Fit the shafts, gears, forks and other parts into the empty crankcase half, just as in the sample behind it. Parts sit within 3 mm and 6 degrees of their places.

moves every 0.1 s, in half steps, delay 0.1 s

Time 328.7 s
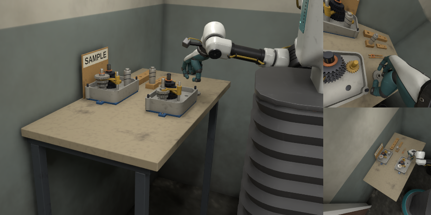C521 R532602578501600498446502584022t516521606i518573608m506544573r490540563l478540557e625563547

R485508543499462501500t500501500i499499500m500500501r500500502
R488508537499464501500i500499500l500500502
R491508532499464501500t500501501i500499500
R494508524499464501500i500499500
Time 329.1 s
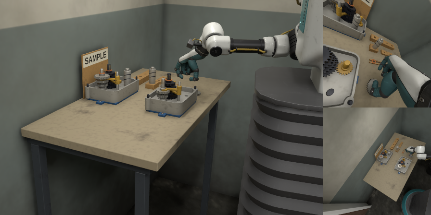C521 R529605587501600497425503566021t517522606i517572608m506543574r490540566l478539559e626553555

R497506518499464501500t500501500i500499500
R501504513497464503500i500499500l501499501
R502502506497464503500t500501500i500499500
R506504500499462501500
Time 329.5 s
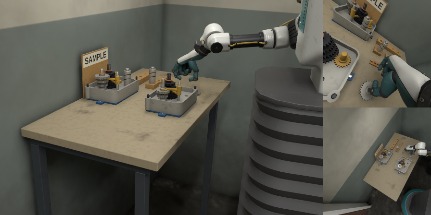C521 R528606591501600495410503544019t517523606i517571608m506544574r490540566l479539560e627545560

R509504498497462500500
R509502495497464500500
R510502494499464501500
R510502494499464501500
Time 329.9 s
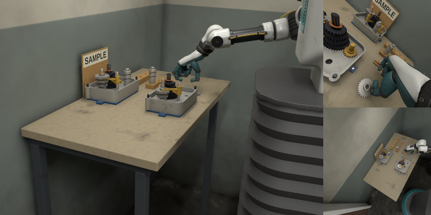C521 R530608591502600494402503519019t516523606i517570608m506544574r490540566l479539560e627539563

R510502494497464500500
R510502494497462500500
R510502494497462500500
R510502494499462501500
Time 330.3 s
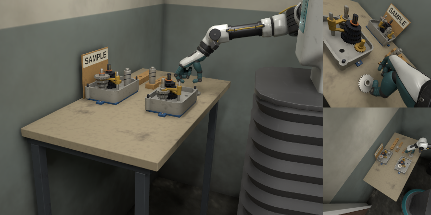C521 R532609590503600493400503492019t517523606i517570608m506544574r490540566l479539560e624538564

R509502492499462501500
R509502492497464500500
R509502492497464500500
R510502494499464501500
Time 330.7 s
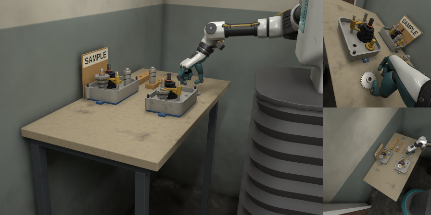C521 R534610589505600492406502466019t517523606i517570608m506544574r490540566l479539560e619543563

R510502494499462501500
R510502494499466499500
R507500493499472499500
R506500495500482500500
